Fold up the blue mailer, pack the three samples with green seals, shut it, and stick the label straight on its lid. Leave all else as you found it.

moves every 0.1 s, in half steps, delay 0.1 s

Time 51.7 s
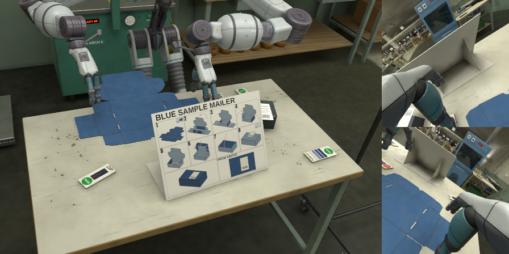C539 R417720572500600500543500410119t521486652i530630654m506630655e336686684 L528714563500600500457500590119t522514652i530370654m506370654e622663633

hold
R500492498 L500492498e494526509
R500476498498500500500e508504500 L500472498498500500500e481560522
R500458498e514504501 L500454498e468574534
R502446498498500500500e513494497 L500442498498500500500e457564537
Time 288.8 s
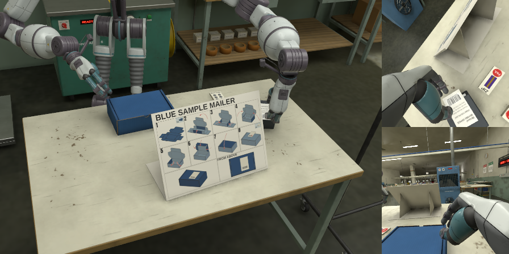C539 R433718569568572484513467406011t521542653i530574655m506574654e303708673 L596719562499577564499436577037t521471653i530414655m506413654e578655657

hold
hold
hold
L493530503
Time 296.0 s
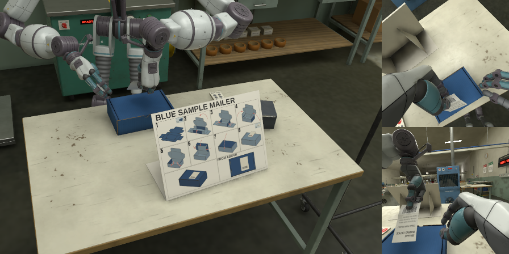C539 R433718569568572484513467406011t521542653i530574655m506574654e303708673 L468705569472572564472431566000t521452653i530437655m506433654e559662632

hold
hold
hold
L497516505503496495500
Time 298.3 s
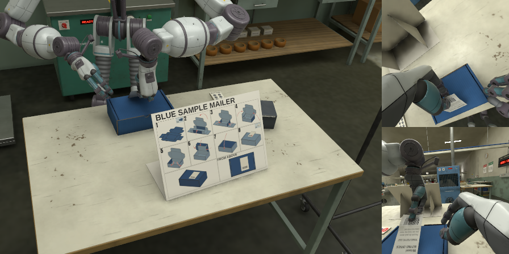C539 R435719571568572484513467406011t521542653i530574655m506574654e306710674 L468716571475571566460431560000t521452653i530437655m506434653e555664630

R520510511 L510536484503500503500
L505532489503500503500
R498500500 L499528494504498501500
L501516496504498501500
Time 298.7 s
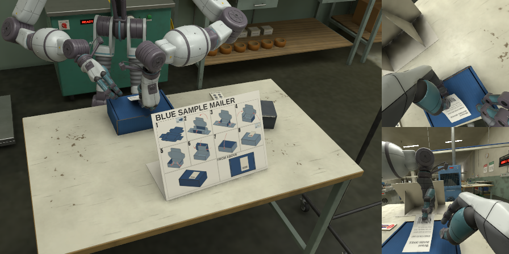C539 R442723575568572484513467406011t521542653i530574655m506574654e312715678 L470724567473568568462427557000t521452653i530437655m506434653e553666630

hold
hold
hold
hold
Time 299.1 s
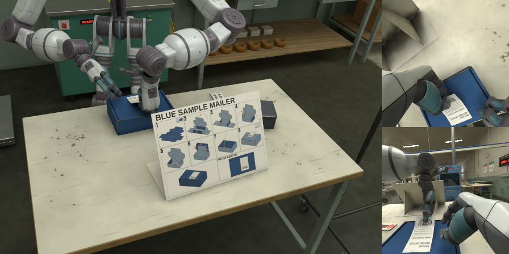C539 R442723575568572484513467406011t521542653i530574655m506574654e312715678 L470726567472566569462426555000t521452653i530437655m506434653e552667629

hold
hold
R500500502
hold
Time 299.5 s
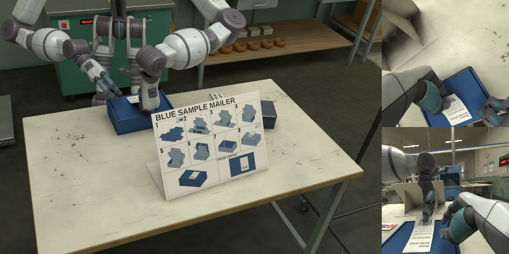C539 R442723575568572484513467406011t521542653i530574655m506574654e312715678 L469726567472567569462426556000t521452653i530437655m506434653e552667629

hold
hold
R534500512
R570500524
R589500531e579542506
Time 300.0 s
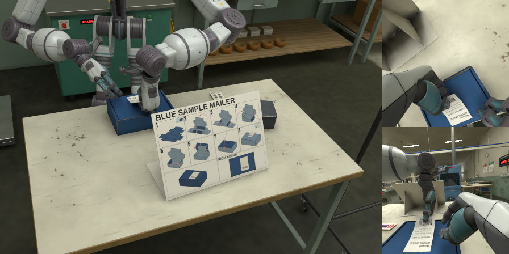C539 R444723576568572484513467406011t521542653i530574655m506574654e314716678 L469726567472567569461426556000t521452653i530437655m506434653e552667629

R582500527
R549510517 L500502500
R517518506 L498502498
R500524502 L498504498
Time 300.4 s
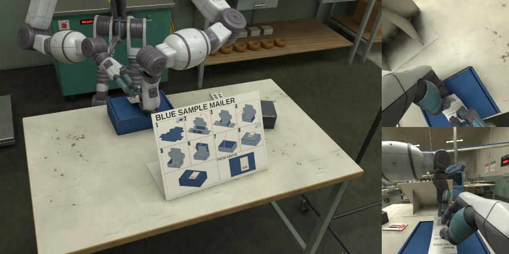C539 R460724581568572484513467406011t521542653i530574655m506574654e328723680 L470726567472567569462426556000t521452653i530437655m506434653e552667629

R498524500
R500524500 L500504500
R500522500
R500518500
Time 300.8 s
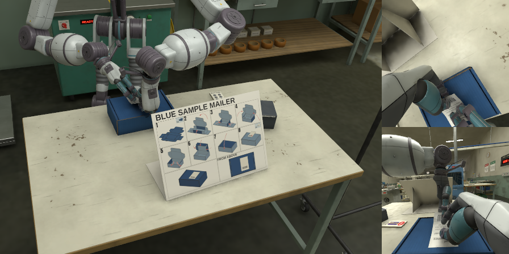C539 R460729581568572484513467406011t521542653i530574655m506574654e329724682 L469727567472567569461426556000t521452653i530437655m506434653e552668629

R500516500 L500500498
R500516500
R500516500
R500516498502500500500
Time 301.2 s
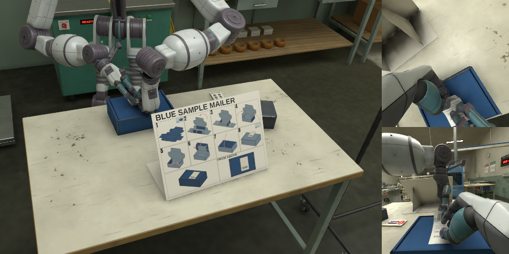C539 R460730582568571483513466407011t522543653i530574655m506575654e329724683 L469728567472567569461426556000t521452653i530436655m506434653e552668629

hold
Rt499498501m499499501
Lm501504498
Lt501494498i500505498m501503498
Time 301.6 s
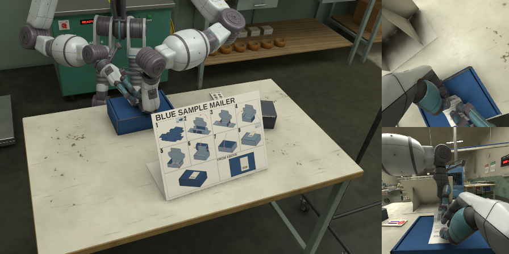C539 R460730582568571483513466407011t522543653i530574655m506575654e329724683 L469728567472567569461426556000t521452653i530436655m506434653e552668629

R500514498m499499501 L500496498t500498499i500502499m500501499
R500512498t499497500 L498494500t500501500i500499500m499500500
R500510498 L498492500m499499500
R500508498m500499501 L498492500
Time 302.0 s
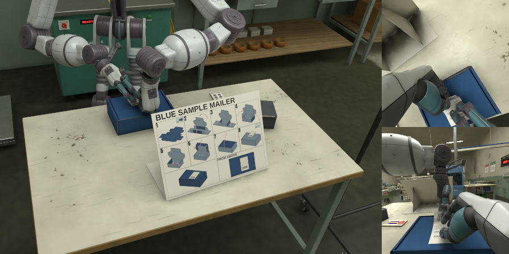C539 R460730582568571483513466407010t522543653i530574655m506574655e329724683 L469727567472567569461426556000t521453653i530435655m506433653e552668630

L498492500t500501500i500501499
L498494502t500503500i500499499m500498500
Rm500499500 L500496500t500507500i500494499m500493500
Lt500502500i499496499m501496500
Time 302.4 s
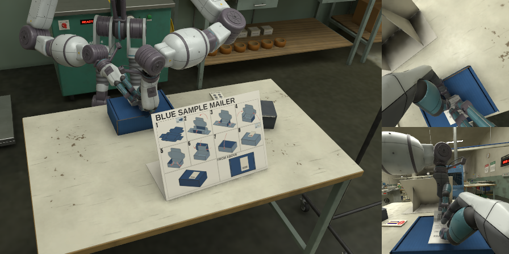C539 R460730581568571483513466407011t522542653i530574655m506574655e329724683 L469726568472567569461426556002t521454653i530432655m505431654e552668630

Rt498498501 L504498493t500503500i499493498m501495500
L505498487t500502500i499495498m501496500
L508496483t500506500i500492499m501493500
L508496481t500504500i500495500
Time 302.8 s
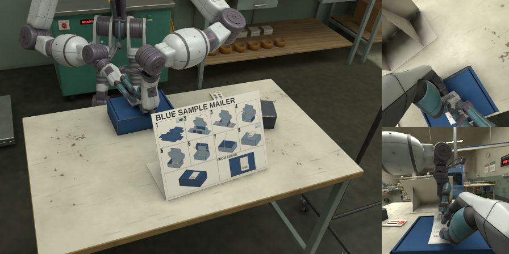C539 R460730581568571484513466407011t522542653i530574655m506574655e329724683 L469726567472567569462426555015t521459653i529424653m506423655e552668629

Rt498497501 L508496481t500503500i500498501m500496499
L508498483
Rt497495501 L508498483i500501501
Rm500501500 L508496483t500502501m499500500
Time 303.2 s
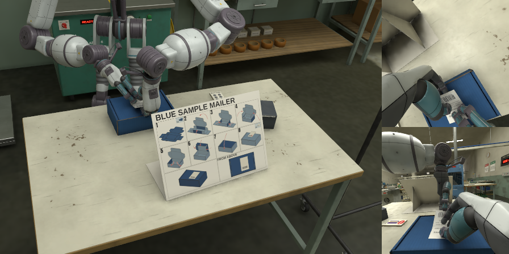C539 R460731581568571484513467407008t523545653i530574655m506573655e329724683 L471725564472566569462426555024t521463653i529419654m507417654e551667628

Rt497493501 L507498485m499501500
L505498485t501503500i500498500m499500500
Rt496493501 L508494483e498488489
L511488480
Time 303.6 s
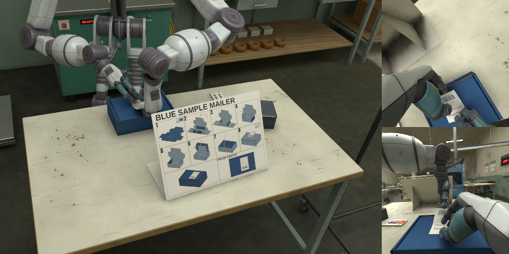C539 R460731581568571484513467406010t522544653i530574655m506574655e329724683 L472725560472567569461426555026t521465654i529420655m506417654e550666627

L514486476t500502500i500498500m500498500
Rt496493501 L517482481t500502500i500498500
Rt496493501 L541464501t500504500i500496500m501495500
Rt496492501 L568446526t500502500i500498500m501498500
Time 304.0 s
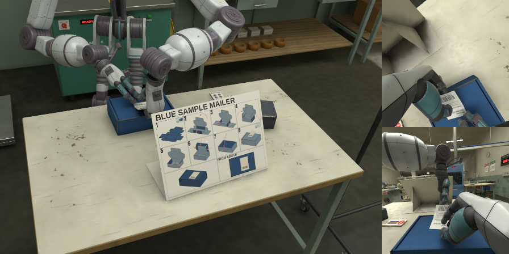C539 R460731581568571484513467407010t522543653i530574655m506574655e329724683 L475722556472566569462426555030t521467653i530417655m505415654e550664625

L579444551t500504500i500496500m501495500
L579454569t500502500i500498500m500497500
R500506502t495493501 L574462578t500505500i500495500m500494499
Rt495492501 L572462580t500502500i500498500m500497499e573460578
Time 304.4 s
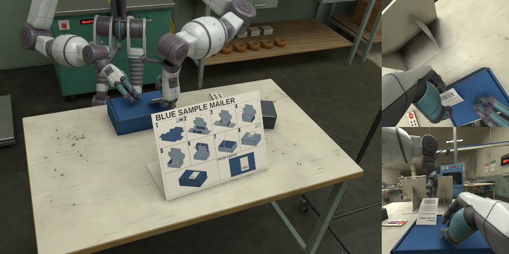C539 R460731581568571484513467406011t522543653i530574655m506574655e329724683 L490711566472567569461427556038t521471653i530413655m506410654e564657635

L570464580t500505500i500496500m500495500e570454581
L567468575t500505500i500496500m499495500
L542482549
Rt495492501 L517492516
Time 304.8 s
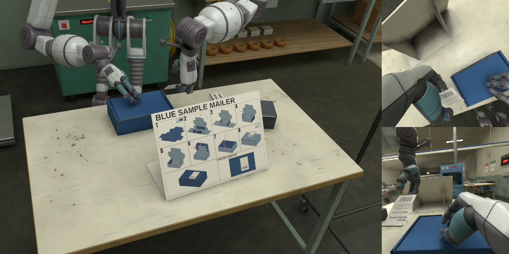C539 R460731581568571484513467407011t522542653i530574655m506574655e329724683 L505703582472567569461427556048t521475653i530408655m506405654e578649653

hold
Lm500500501
Lm500501501
Lm500502501
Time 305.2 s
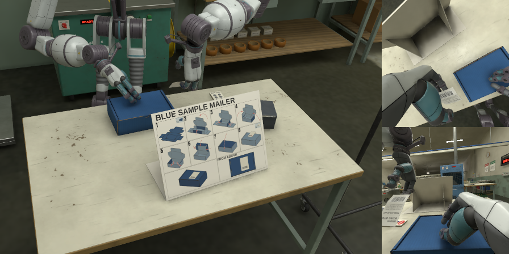C539 R460731581568571484513467406012t522542653i530574655m506574655e329724683 L507702584472567569461426556052t521478653i530407655m505403654e580647655

Lm501503500
L500502500
Rt495492502 L500502500m501502500
hold
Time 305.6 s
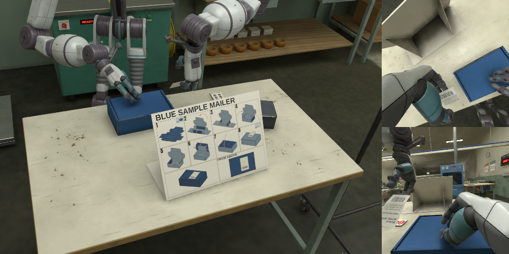C539 R460731581568571484513467406012t522542653i530574655m506574655e329724683 L507702585472567569462426556051t521478653i530407655m506405655e580647655

Lm500501500
hold
hold
Lm499500500
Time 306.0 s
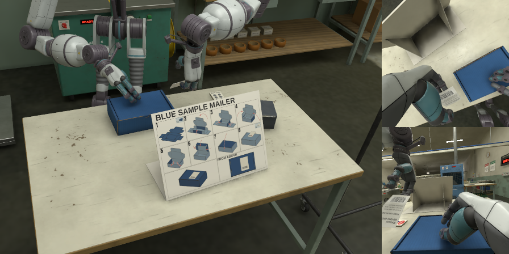C539 R460730581568571484513467406011t522542653i530574655m506574655e329724683 L507702585472567569461426556051t521478653i530407655m506406655e580647655

R498502502t495489501i500503500m500503500
R497490503t495485501i500506500m500506500
R495478503t495480501i500509500m500509500 L491500496
R495472505t497479500i500511500m500511500 L473498492498500502500
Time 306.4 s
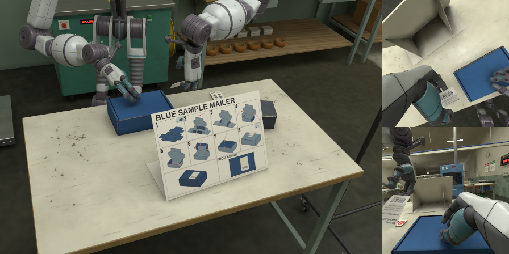C539 R460730582568571484513467406019t520537654i530576655m506577655e329724683 L507703585472567569462426556051t521478653i530407655m505406655e580647655

R491474502502498498500t501489499i500511500m500511500 L458500486497500503500
R483482494505496497500t504496499i500511500m500511500 L454500485m500500499
R478490487507494495500t504499499i500511500m500511500e461476464 L452500485499498504500
R479492485509494496500t503496500i500511500m500511500e459472462 L452500485
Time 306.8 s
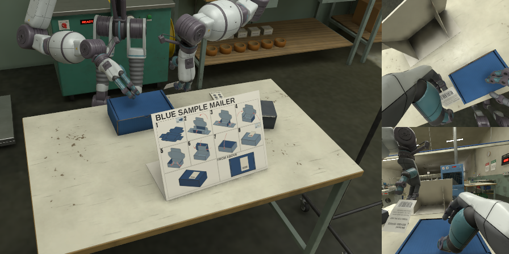C539 R458724582569571486514468406051t518519654i530590655m506590655e326722680 L500702582471567568463426557051t521478653i530407655m505406655e577650650

R479494485509494496500t501492500i500511500m500511500e461472464 L452500485499498504500
R478490487509494496500t501490500i500511500m500511500 L455498484
R478494489509494496500t500489500i500511500m500511500 L454502485499500504500m501500501
R478490487510494494500t500489500i500511500m500511500 L454500485497498503500
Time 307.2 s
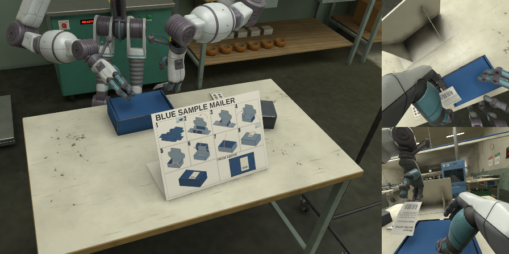C539 R453723579571570493517474405071t521512653i530604655m506604655e317717673 L489702579469567567464426556051t521478653i530407655m505406654e572654644

R477492484510494494500t500488500i500511500m500511500 L454500485497498503500
R477492484509494496500t500488500i500511500m500511500 L452500485499498504500
R479492485509494496500t500490500i500510500m500510500 L452500485e476508472
R476492486509494496500 L454500485499500504500
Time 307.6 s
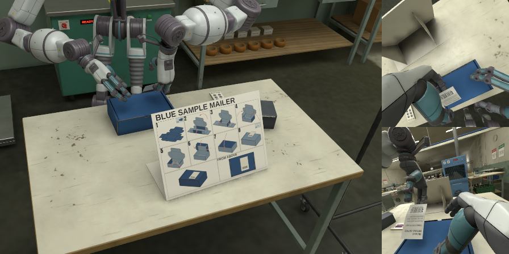C539 R449720576574567501520480404100t521497654i530618655m506618655e310710667 L479702575466567566465426557051t521478653i530407655m506406655e567657639

R480492489507494495500 L454498485497500503500
Rm500501499 L452500485497498503500m499500500
R498500498 L461500489
hold
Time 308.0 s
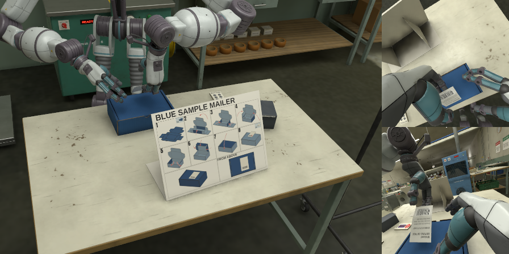C539 R445719574576565507523484404112t521492653i530625655m506624655e305704662 L469702572465567565466426558051t521478653i530407655m506406655e561659633

L498500498500500502500
hold
L500500500
hold
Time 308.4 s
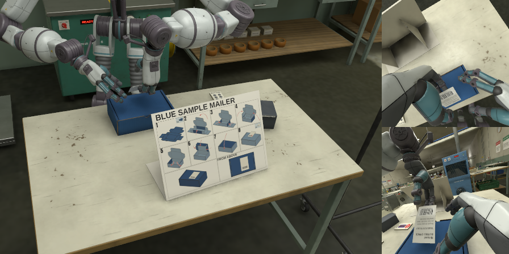C539 R445719574576565507523484404112t521492653i530625655m506624654e305705662 L467702571464567565467425558051t521478653i530407655m505406655e560659632

Lm500499499
hold
hold
hold
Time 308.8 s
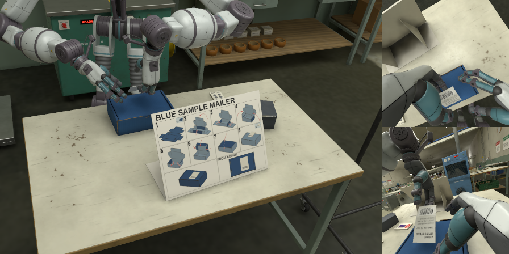C539 R445719574576565507523484404112t521492653i530625655m506624654e305705662 L467702571464567565467425558051t521478653i530407655m505406654e560659632

Lm501500500
R500500502 L500506502
R503504507 L501522504500496500500m501501501
R504508511 L503538507500494500500m500501501
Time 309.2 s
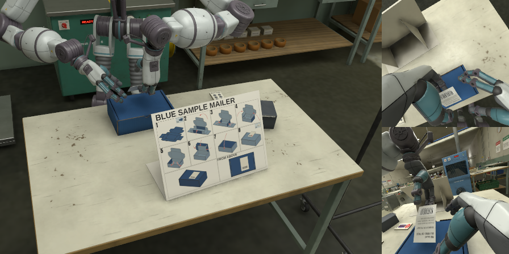C539 R445719574576565507523484404112t521492653i530625655m506624654e305705662 L467702572464567565467425558051t521478653i530407655m506405654e560660632

R507510514 L503544505
R507510514 L502540500t500502500i500497500m500498500
R505510513 L504538493m500497500
R505510513 L505536485i500498500
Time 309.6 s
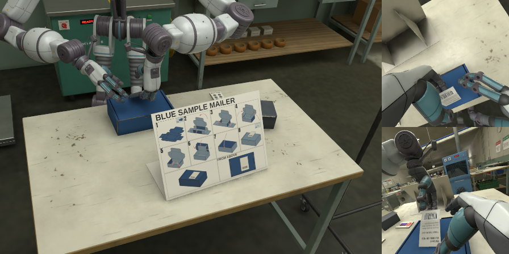C539 R446721577576565507523484404112t521492653i530625655m506625654e306706665 L467710572462566564466425557052t521478653i530406655m506406655e560663634

R505510513 L505536485t500504500i500497500m499495500
R507512514 L505536487t500502500i500499500m499497500
R507510514 L504532491t500505500i500496500m499494500
R506508512 L504524493t500502500i500498500m500498500
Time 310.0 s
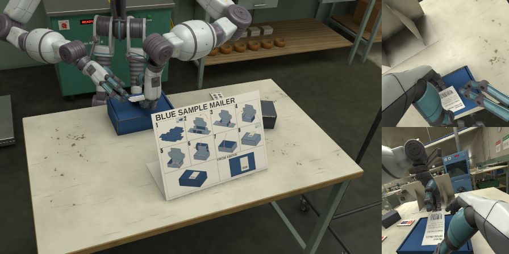C539 R447723580576565507523484404112t521492653i530625655m506625654e306708667 L468718569462566565466425557059t521481653i530403655m506401655e558665634

R503504507 L501514496t500505500i500495500m500495499
L500508500i500496500m500495499
Lt501504500
hold
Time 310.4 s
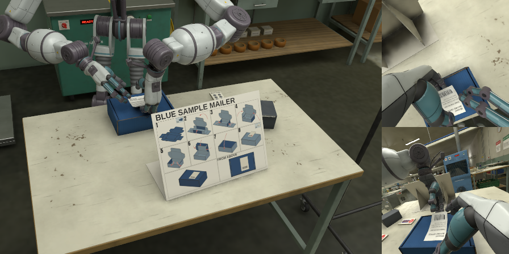C539 R448724582576565507523484404112t521492653i530625655m506625654e307709669 L468722568462566564466425557068t521486653i530398655m505396654e558667635

hold
Lm501500501
R505502503
R526508512
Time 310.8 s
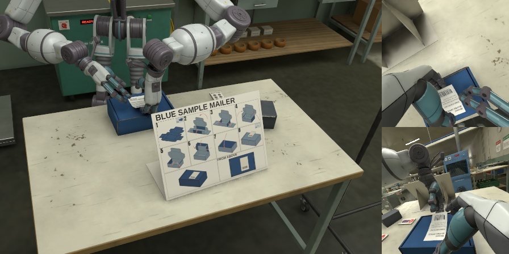C539 R448724582576565507523484404112t521492653i530625655m506625654e307709669 L469722568462567564466425557072t522488653i530397655m506394654e558667635

R547514521 Lm500501500
R550516522e543530510 Lm500502500
R541518518e535522508
R524520512 Lm500502500
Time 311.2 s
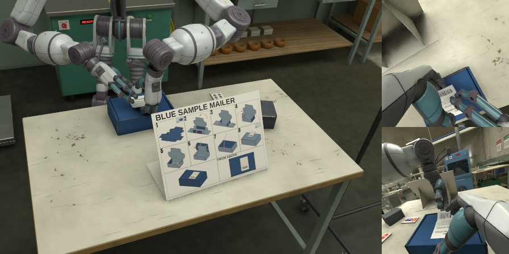C539 R456727585576565507523484404112t521492653i530625655m506625654e314714670 L469722569462567564465425557072t522488653i530397655m506395655e558667635

R511522507
R503518503
R502516500
R500512498
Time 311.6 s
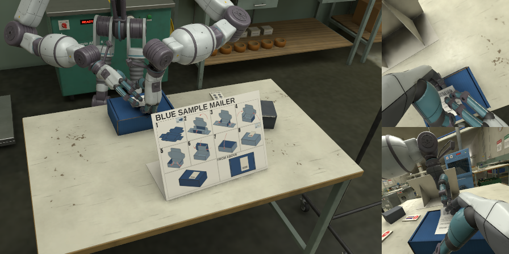C539 R459731587576565507523484404112t521492653i530625655m506625654e317716672 L469722569462567564465425557071t522488653i530397655m506396655e558667635

R500510500 Lm499501500
hold
L500498500
Rm500498501 L500492502
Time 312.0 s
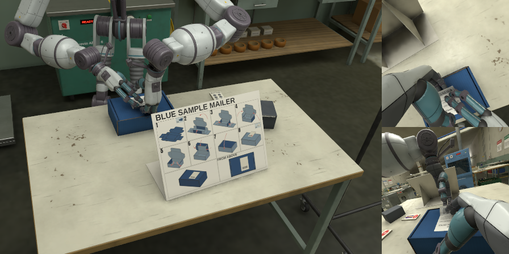C539 R459733587576565507523483404113t521492653i530625655m506625654e317716673 L468722569462566564466425557071t522488653i530397655m506397655e558667635

L499488506m500501499
L498484508
L496480507e508488500
Rm498497500 L497478505
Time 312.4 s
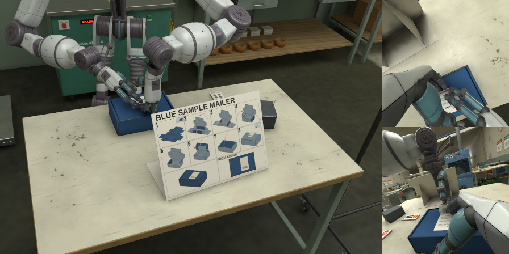C539 R459732587576565507523483404113t521492653i530625655m507626655e317716672 L468720570462566564466425557071t522488653i530397655m505396655e558666635

L497476503m501503499
L497474503m501505499
Rm497495501 L498472502
Rm499499500 L499476504500500500500m500500501
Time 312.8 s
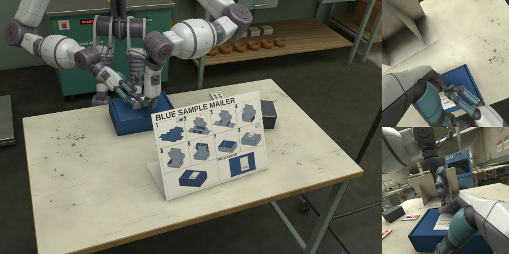C539 R459733587576565506523483404112t521492653i530625655m506624654e317716673 L468715571462567564466425557071t522488653i530397655m506397654e559664635

L499478504
L500486502
L500494500
hold
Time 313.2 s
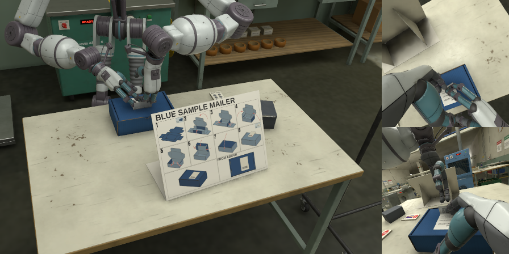C539 R459733587576565506523483404112t521492653i530625655m506625654e317716673 L467711572462567564465425557071t522488653i530397655m506397655e560663634

hold
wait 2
L498500498
hold
hold
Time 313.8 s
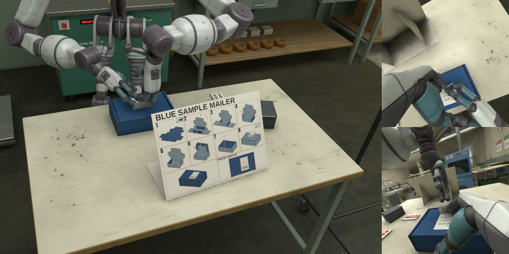C539 R459733587576565507523483404112t521492653i530625655m506625654e317716673 L467710571462567564466425557071t522488653i530397655m506397655e560663634

L504494501
L523464509
Rm499498501 L547434519
L572436535
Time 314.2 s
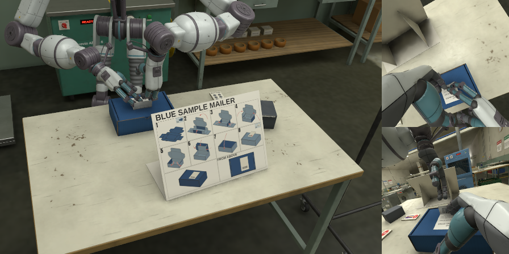C539 R459733587576565507523483404112t521492653i530625655m506624654e317716673 L470706573462567564465426557071t522488653i530397655m506397655e561661635

R502498500502500502500 L585458552
R504486501503498507500m499499500 L593474560
R508472500503496513500 L595476561e569448585
R512468491504496517500m500501500 L595478561e564442588
